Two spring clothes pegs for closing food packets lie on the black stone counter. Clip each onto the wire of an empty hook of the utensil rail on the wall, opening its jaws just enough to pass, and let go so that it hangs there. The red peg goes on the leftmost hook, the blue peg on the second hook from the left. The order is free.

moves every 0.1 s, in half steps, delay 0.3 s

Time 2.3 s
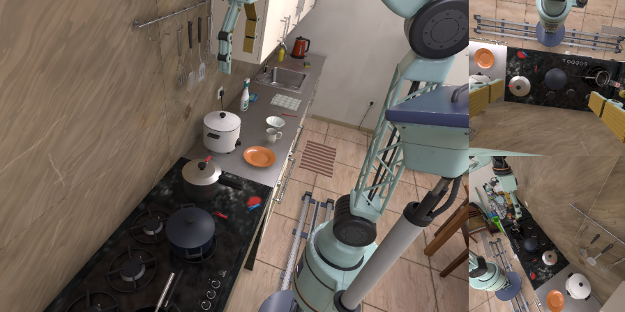C539 R509574447500600500463500407176e613530409

hold
B500504500
B500516500
B500531500
B500545500
B500553500
B500556500
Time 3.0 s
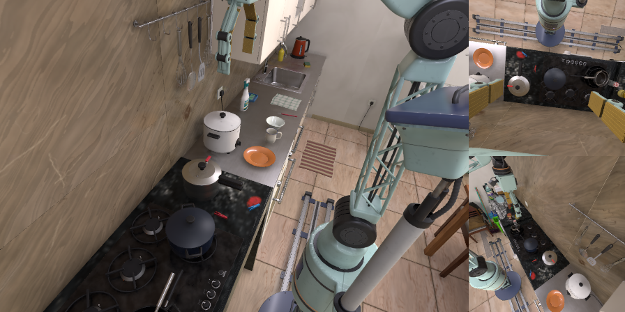C539 R508574444500600499463499407176e612530407

B499552500
B499543500
B500529500
B501514500
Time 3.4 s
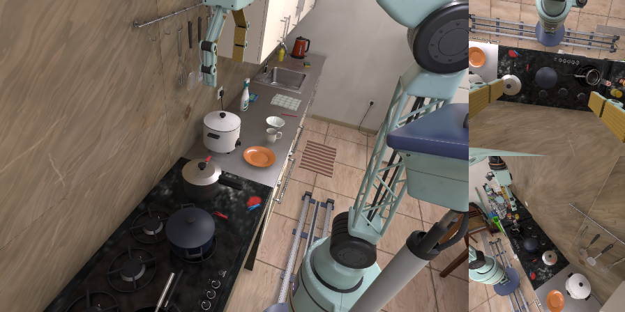C539 R501574426500600500463500407176e605530388

hold
hold
hold
hold
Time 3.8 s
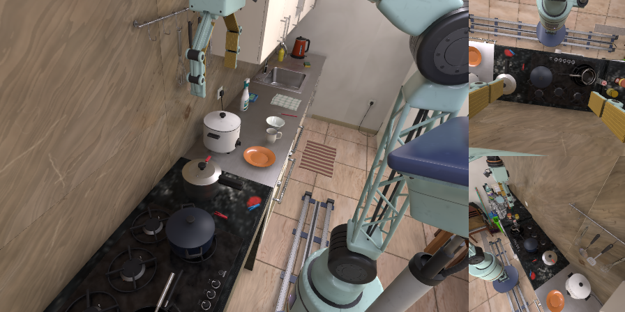C539 R495574413500600501463501407176e600530376

hold
hold
hold
R497508505500500497460
R492518511497500493460
